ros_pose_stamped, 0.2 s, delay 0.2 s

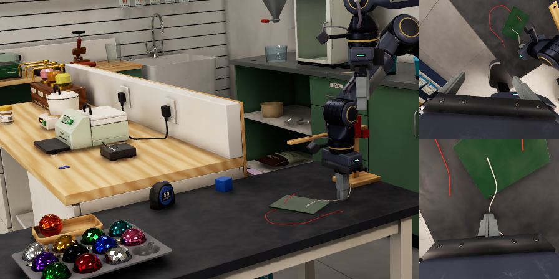R 499 88 12, 0 0 -100, 72 -70 0, 0. L 429 272 303, 0 0 -100, 0 -100 0, 110. Camera 342 1729 575, 29 -93 -23, -96 -28 -7
right_pose: {position: {x: 0.4986, y: 0.0879, z: 0.0120}, orientation: {x: 0.921, y: 0.389, z: 0.000, w: 0.000}}
right_gripper: {position: 0.0001}
left_pose: {position: {x: 0.4294, y: 0.2718, z: 0.3027}, orientation: {x: 1.000, y: 0.000, z: -0.001, w: 0.001}}
left_gripper: {position: 0.1100}

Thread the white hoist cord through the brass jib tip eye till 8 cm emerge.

right_pose: {position: {x: 0.5023, y: 0.0878, z: 0.0320}, orientation: {x: 0.928, y: 0.372, z: 0.005, w: -0.002}}
left_pose: {position: {x: 0.4292, y: 0.2719, z: 0.3029}, orientation: {x: 1.000, y: 0.000, z: 0.000, w: 0.000}}
